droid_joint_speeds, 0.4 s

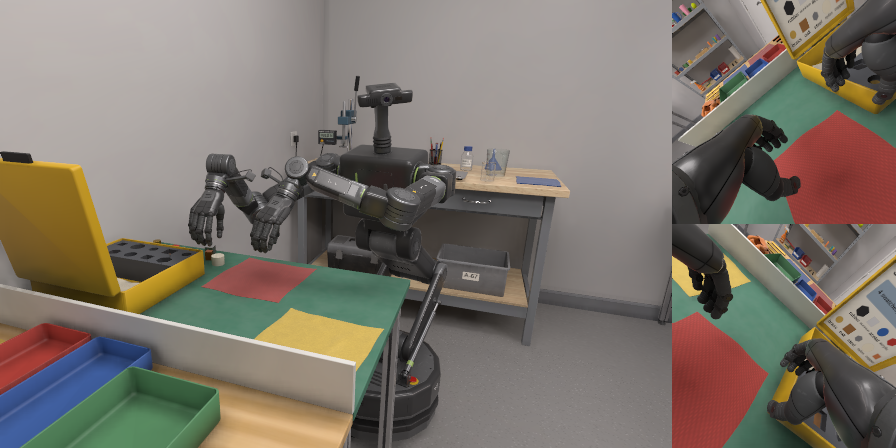R joints 71 28 -22 84 46 -94 2, 644 -241 910, 0 1 -100, 94 35 1, 55, tips 15 12 124, 21 82 125, 4 82 125, -12 82 122, -27 84 109. L joints 95 3 -71 81 47 -91 74, 593 -87 911, 0 -13 -99, -100 -4 0, 54, tips 14 -12 124, 21 -82 125, 4 -81 125, -12 -82 122, -28 -84 109. Torso joints 172. Base. Camera 1434 680 1307, -81 -51 -29, -54 84 2

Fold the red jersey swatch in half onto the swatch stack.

[-0.19, 0.05, 0.05, 0.28, 0.02, -0.03, 0.15, 0.28, 0.000, -0.010, 0.000, 0.000, 0.015, 0.000, 0.000, 0.015, 0.000, 0.000, 0.012, 0.000, -0.001, 0.011, 0.000, -0.07, 0.09, -0.04, 0.22, -0.05, -0.06, 0.09, 0.29, 0.001, 0.012, 0.000, 0.000, -0.015, 0.000, 0.000, -0.013, 0.000, 0.000, -0.015, 0.000, -0.001, -0.015, -0.001, 0.000, 0.000, 0.000, 0.000]
